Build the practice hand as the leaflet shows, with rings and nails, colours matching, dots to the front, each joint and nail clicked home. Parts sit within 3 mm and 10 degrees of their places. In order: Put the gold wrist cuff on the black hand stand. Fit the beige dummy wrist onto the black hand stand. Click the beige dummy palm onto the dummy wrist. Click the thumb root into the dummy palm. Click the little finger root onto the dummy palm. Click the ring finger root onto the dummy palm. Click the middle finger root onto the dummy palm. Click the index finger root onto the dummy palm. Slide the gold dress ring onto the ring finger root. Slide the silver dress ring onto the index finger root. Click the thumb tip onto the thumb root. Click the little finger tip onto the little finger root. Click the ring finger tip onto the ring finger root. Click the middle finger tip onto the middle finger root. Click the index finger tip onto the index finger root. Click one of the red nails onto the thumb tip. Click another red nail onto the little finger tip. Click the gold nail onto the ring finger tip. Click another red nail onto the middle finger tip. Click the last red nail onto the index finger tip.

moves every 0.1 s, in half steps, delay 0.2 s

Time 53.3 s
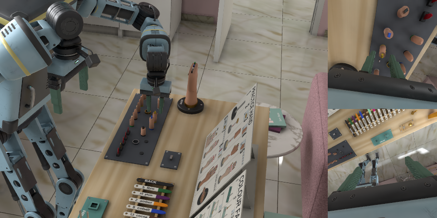C535 R445676506499600500462500408110e382654478 L498771633500600500402500518035e484706708

hold
hold
L500500500500500500465
hold
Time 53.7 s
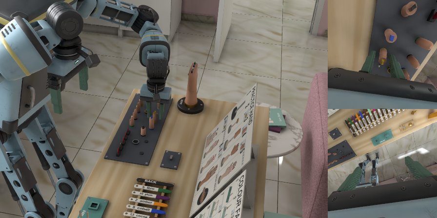C535 R445676506499600500462500408110e382654478 L498775633500600500402500518035e483707708

hold
hold
hold
hold
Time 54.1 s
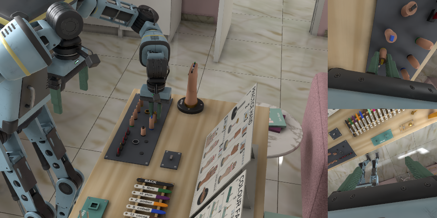C535 R445676506499600500462500408110e382654478 L498775633500600500402500518017e483707708

L500486500
L500470500
L507448507
L517430520
L533424537
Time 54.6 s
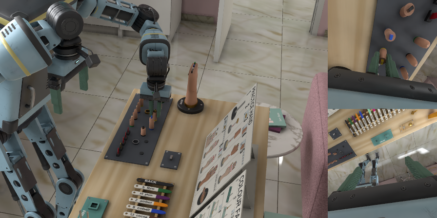C535 R445676506499600500462500408110e382654478 L498771634500600500402500518017e484705709

L546428553
L553432560
L553434560500502500500
L553432560
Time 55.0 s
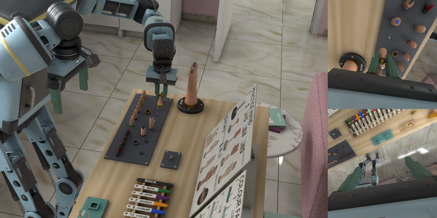C535 R445676506499600500462500408110e382654478 L506755643500600500402500518017e483695717

L554432562
L554432562
L554432562e494464517
L556432560500502500500e496464515
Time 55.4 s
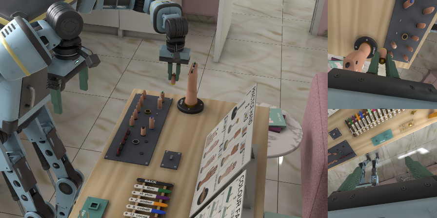C535 R445676506499600500462500408110e382654478 L518740656500600499402500519017e480688724

L556434560
L554444562
L551458559
L539504546
